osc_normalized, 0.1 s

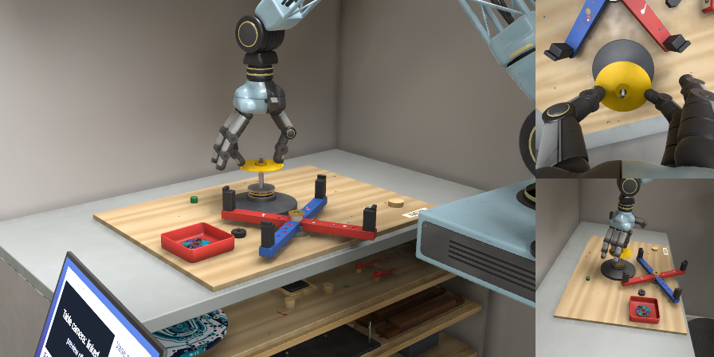R 741 131 136, 0 1 -100, 34 94 1, 67, tips 0 -45 176, 30 97 176, 0 45 178, -30 95 176. Camera -524 1038 559, 77 -57 -29, -59 -81 0

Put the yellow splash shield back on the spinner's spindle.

[0.000, 0.000, -0.026, 0.000, 0.000, 0.000, 0.31, 0.000, 0.000, 0.000, 0.000, 0.000, 0.000, 0.000, 0.000, 0.000, 0.000, 0.000, 0.000]
